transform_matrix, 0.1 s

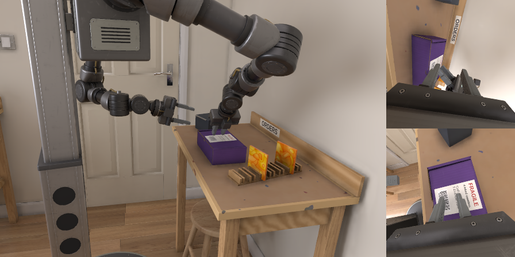R 464 29 897, 10 57 -82, 99 -16 0, 28. L 369 113 949, 95 -16 -26, 25 -4 97, 50. Base. Camera -64 -917 1260, 38 87 -31, 92 -39 4
right matrix: 0.130 0.987 0.096 0.464 0.808 -0.162 0.567 0.029 0.575 0.004 -0.818 0.897; gripper: 0.028
left matrix: 0.167 0.253 0.953 0.369 0.986 -0.040 -0.162 0.113 -0.003 0.967 -0.256 0.949; gripper: 0.050
base: 0.000 0.000 0.000

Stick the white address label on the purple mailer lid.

right matrix: 0.131 0.987 0.094 0.460 0.808 -0.162 0.567 0.030 0.575 0.001 -0.818 0.883
left matrix: 0.165 0.251 0.954 0.370 0.986 -0.039 -0.160 0.113 -0.003 0.967 -0.254 0.949
